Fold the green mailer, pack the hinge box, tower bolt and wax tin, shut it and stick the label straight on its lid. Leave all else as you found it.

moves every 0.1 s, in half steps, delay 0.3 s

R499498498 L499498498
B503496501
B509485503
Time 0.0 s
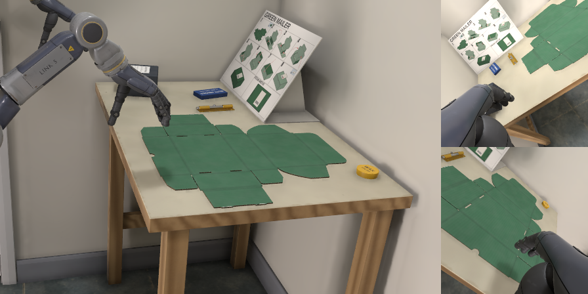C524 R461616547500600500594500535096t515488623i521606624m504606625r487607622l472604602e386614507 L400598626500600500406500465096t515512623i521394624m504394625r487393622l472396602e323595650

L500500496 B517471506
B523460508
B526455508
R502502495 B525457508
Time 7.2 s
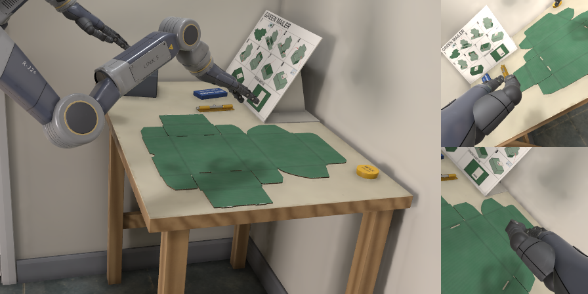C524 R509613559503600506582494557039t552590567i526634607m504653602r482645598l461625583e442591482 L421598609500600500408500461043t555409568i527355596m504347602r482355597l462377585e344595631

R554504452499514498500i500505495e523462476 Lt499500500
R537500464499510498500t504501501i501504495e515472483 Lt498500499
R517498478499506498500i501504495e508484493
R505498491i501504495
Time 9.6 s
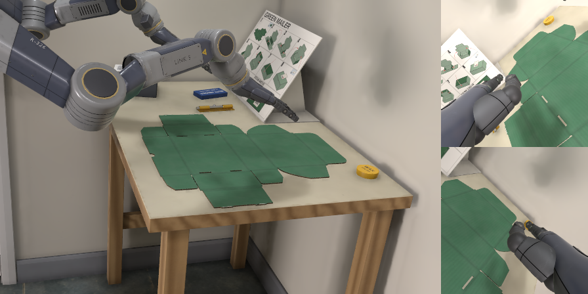C524 R527615547505600503589495546043t556591568i527646594m504653602r482645598l461625583e450579474 L483611614502600500402502480043t557409568i527354594m504347602r482355597l462377585e382580627

L560510504500504496500
L531504503500502496500t501500500
Rt501500500 Lt503500500
Rt503500500
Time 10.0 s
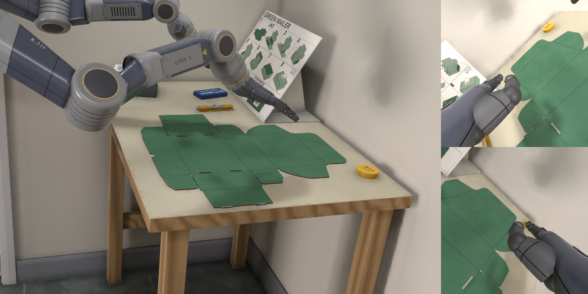C524 R527615546505600503589495546043t555591568i527646594m504653602r482645598l461625583e450579474 L504615615504600500401504486043t555409568i527354594m504347602r482355597l462377585e397573618

Lt499500500
Rt499500500
hold
R497500499 L497502499
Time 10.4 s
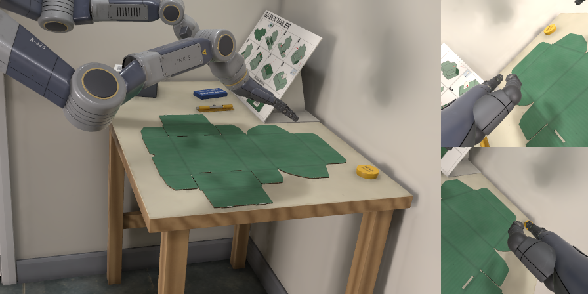C524 R527615546505600503589495546043t557591568i527646594m504653602r482645598l461625583e450579474 L504614615505600501401505487043t557409568i527354594m504347602r482355597l462377585e397573617

R497508499e501508504 L497510499t501500500e505506496
R497522499t501500500e501522504 L497522499t502500500e505520496
R497536499t503500500e502534506 L498534501e505532496
R498546501e500540506 L497546499t499500500e504540494
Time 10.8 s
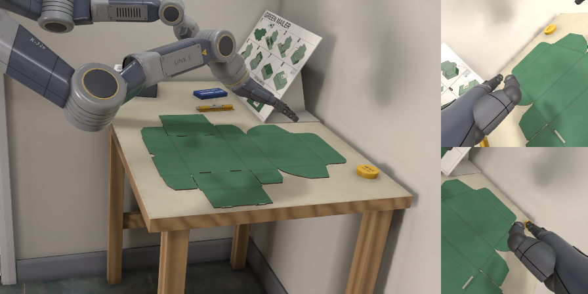C524 R527616546505600503589495546043t555591568i527646594m504653602r482645598l461625583e450579474 L504616615505600501401505487043t555409568i527354594m504347602r482355597l462377585e397573617

R498546501t499500500e500540506 L497546499e504540494
R497538499e500538504 L497538499e505538496
R497536499e501538504 L496534500e505536496
R497536499e501536504 L496534500t501500500e505536496
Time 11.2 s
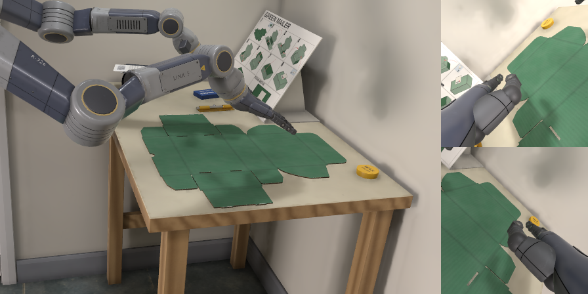C524 R527626547504600503589495546043t557591568i527646594m504653602r482645598l461625583e450588474 L504625615505600501401505487043t555409568i527354594m504347602r482355597l462377585e397582617

R497536499t501500500e501536504 L497536499t503500500e505536496
R497536499t503500500e501538504 L497538499e505536496
R497536499e502538506 L497536499t499500500e505536496
R497534499t499500500e502536506 L497534499e505536496
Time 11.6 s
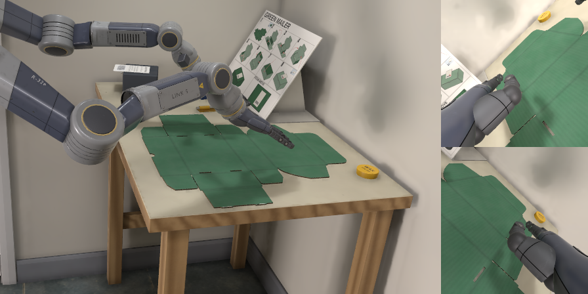C524 R527635546505600503589495546043t556591568i527646594m504653602r482645598l461625583e450597474 L504635615505600501401505487043t557409568i527354594m504347602r482355597l462377585e397591617

R498534501e502534506 L497534499e505534496
R498526501e504532505 L497528499e504532499
R497514499e503522503 L497514499t501500500e504522500
R497502499t501500500 Lt503500500
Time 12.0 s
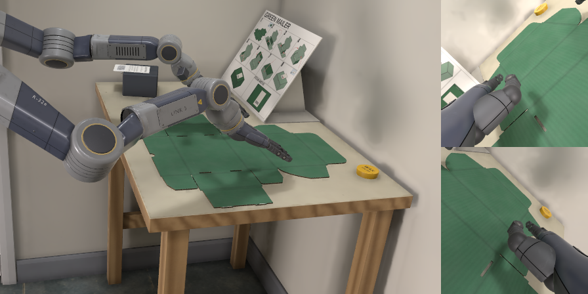C524 R527643546505600503589495546043t556592568i527646594m504653602r482645598l461625583e450605474 L504642615505600501401505487043t555409568i527354594m504347602r482355597l462377585e397599617

Rt502500500
Lt499500500
Rt499500500
Rt498499499
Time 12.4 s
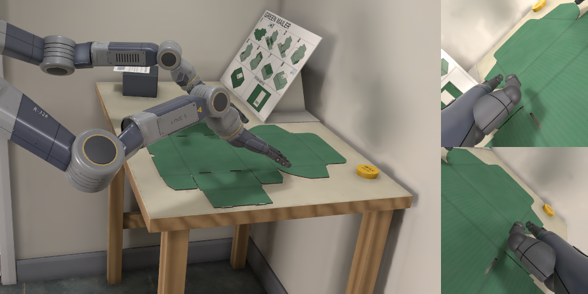C524 R527644546505600503589495546043t557591568i527646594m504653602r482645598l461625583e450608474 L504644615506600501401506487043t558409568i527354594m504347602r482355597l462377585e397602617

R498502501 L498502501
R497506499 L496508501t501500500
R497514499t501500500 L496516501t502500500
R498522501500498500500t502501501 L497522503
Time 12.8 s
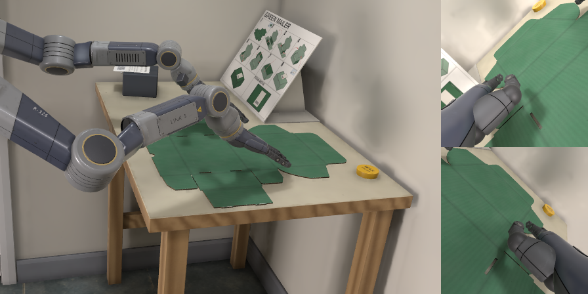C524 R527645546505600503589495546044t555591568i527646594m504653602r482645598l461625583e450608474 L504644615505600501401505487043t555408568i527354594m504347602r482355597l462377585e397602617

R496526501 L496526501501500502500t499500500
R496526500t499500500 L496526500
R490520496 L490520496
R479510491 L479512491
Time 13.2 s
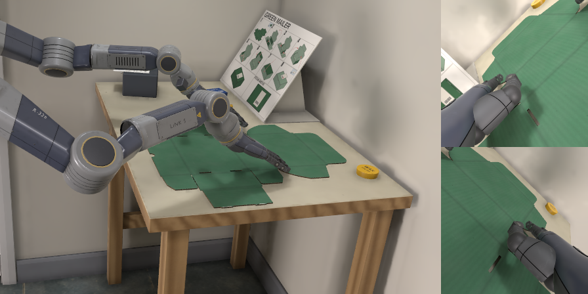C524 R526650547504600503588495547043t557591568i527646594m504653602r482645598l461625583e449610474 L504650616505600501401505487043t556408568i527354594m504347602r482355597l462377585e397604616

R465506482m500499502 L463506483t501500500m500502502
R451504474t501500501m500497505 L449504475t503500500m500504505r501501502
R440502468t502501501m500494507r501499501e477528458 L440502468m501506507r501503505
R437502465m500496505r501498502e474526457 L435502466t499501499m501507508r502504505
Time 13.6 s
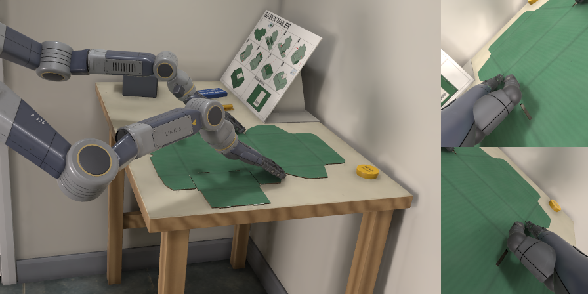C524 R522652545505600503588494547045t555591568i527646594m504656599r482645597l461625583e447614471 L500652614506600501401506487044t555408568i527354594m504345599r482355596l462377585e393608618

R436504463t499500500m500503497 L434504464m502508509r502504505
R434506464497500503500t498499499m500504494r500500499 L434506464t498500500m501508509r502502502e460526512
R437504465t499499499m500504494r499501499 L435506466m501507507r501500499
R437502465m500504494 L435506466t501500501m501506506r500496495
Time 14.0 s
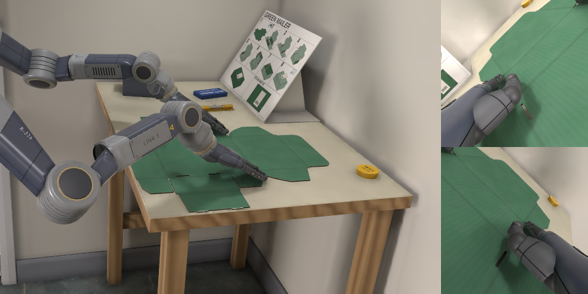C524 R508652537506600503588493547044t556592569i527646594m504655600r483644598l461625583e440621461 L486652606507600501401507486043t555409568i527354594m505347603r483357600l462377585e383616622

R437500465t501500500m500504494r499498503 L434506464t502500501m500502502r499496495
R439500466t502501501m500504494e461522473 L434506464m500502501r498497496
R450500472m500502497r500496505e469516476 L443506471t499500499m500501500r499501501
R464500480t499500500m500500501r501496505 L460504480
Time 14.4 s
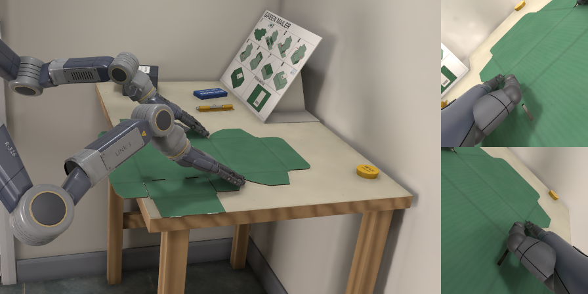C524 R496652530506600503588494547046t555591568i527646594m504657597r482646596l461625583e430629454 L474652600507600501401507486043t556409568i527354594m505347603r483354596l462377585e373623624

R478502489m500498502r501495505 L478502489t498500499
Rm500498503r502495505 L490502496499500503500m500503505r500501501
R497502499m500496505r502496504 Lt501500501m500504506
Rt501500500r502496504 Lt502500501r500501502
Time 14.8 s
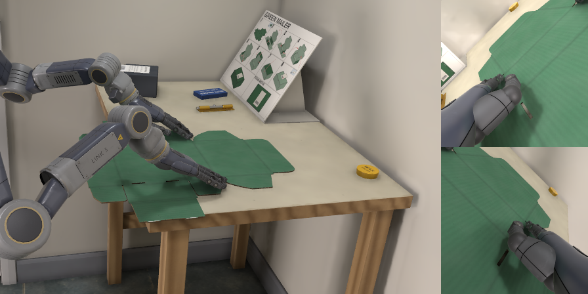C524 R487652526506600502588494547045t555591568i527646594m504657597r482645598l461625583e424632450 L465652595506600501401506486044t555409568i527354594m504345600r482354596l462377585e368626623

Rt502500501m500497503 Lm501507508r501502503
R498500501r501496504 L500502500t499500500m501506507r501502502
R501498502t499500500m500497504r500497503 L501498502m502504505r500499499
R501492502t498500499m500495505r499498502 L500492500m501502502r500498496
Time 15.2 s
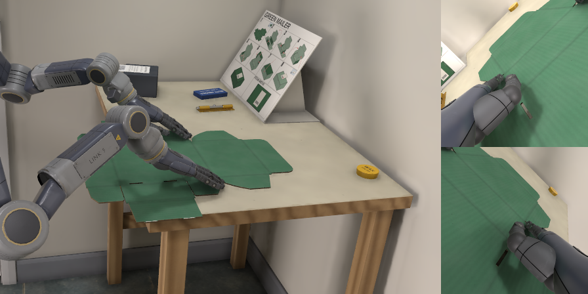C524 R487652526506600502588494547045t556591568i527646594m504655600r483644598l461625583e423632450 L465652595506600501401506486044t557409569i527354594m504345601r482354597l462377585e367627623

R503478501m500494506r499500501 L498480501m501498497r500499498e513482512
R508470493502494499500t500500499m500497504 L492470497499504503500t501500500m500496494r500499498
R524474469507482495500t502500500m500501499r500502498 L471470486500512500500t502500500m499495494r499497495
R540484443510470494500m500503497 L447480474500522500500m499496494r499496495
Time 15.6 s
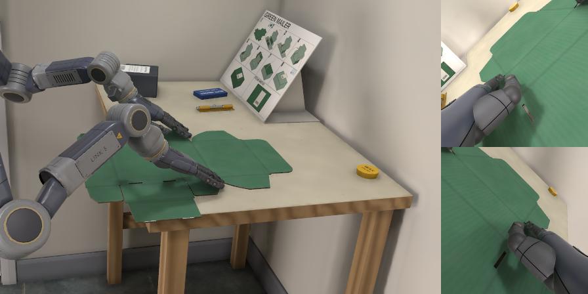C524 R488650526505600502588495547042t555591568i527646594m504650605r482643600l461625583e425631450 L465650595505600501401505486042t555409568i527354594m505349605r483355597l462377585e369625624

R555498422513460490500t502500501m500504495r500501498 L427490462500530500500t499500500m499497496r499496495
R569508410516454487500t499500500m500505495 L416498458500536500500m500499498e439518503
R578510409516452487500t498500500 L416502456501538502500m500498497r500500499e441514502
R579508412516450487500m500503496 L418504455499536503500r500501501e444514499
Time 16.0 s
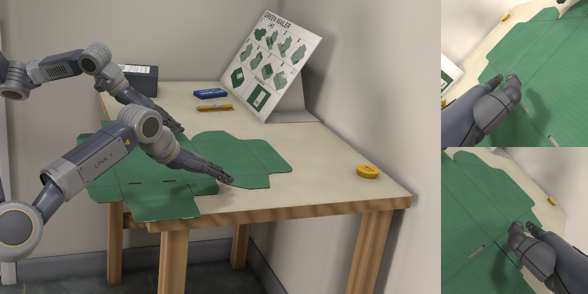C524 R498647512509599512572485567043t557591568i527646594m504651605r482644598l461625583e422629442 L452645589506600500400506505044t556409568i527354594m504345600r482352594l462377585e362627625

R572506426516456487500m500499500 L425504459499534503500t501500500r500502502
R561506443514462488500t501500500m500499501 L436502463500530500500t502500500r501502503
R554506452511466489500t503500501 L439502466500528500500
R542504464508476493500 L433502462499532503500t499500499
